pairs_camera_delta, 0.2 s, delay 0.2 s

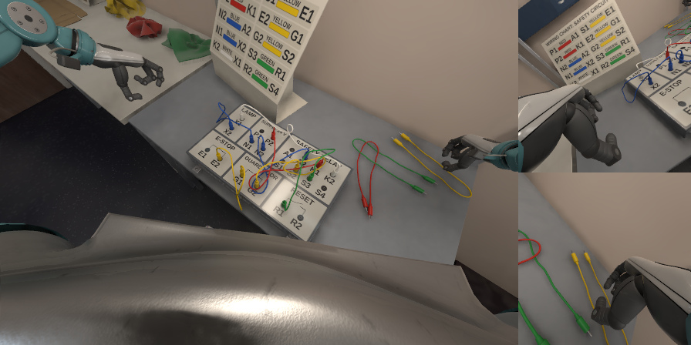R 571 -36 537, -5 42 90, 42 -82 40, 9, tips 17 29 107, 18 64 107, 6 43 74. L -310 -228 496, 14 53 84, -62 71 -35, 32, tips 15 -15 108, 16 -80 109, 6 -44 74. Base. Camera 1354, 0 -44 -90

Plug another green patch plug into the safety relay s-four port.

R: position x=+15 y=+53 z=+5 rotation rx=-1.3 ry=+8.1 rz=+11.3 grip=+1 thumb thumb_x=+0 thumb_y=+0 thumb_z=+0 index index_x=+0 index_y=+0 index_z=+0 middle middle_x=+0 middle_y=+0 middle_z=+0 | L: grip=+1 thumb thumb_x=+0 thumb_y=+0 thumb_z=+0 index index_x=+0 index_y=+0 index_z=+0 middle middle_x=+0 middle_y=+0 middle_z=+0 | base forward=+0 left=+0 turn_left=+0.0
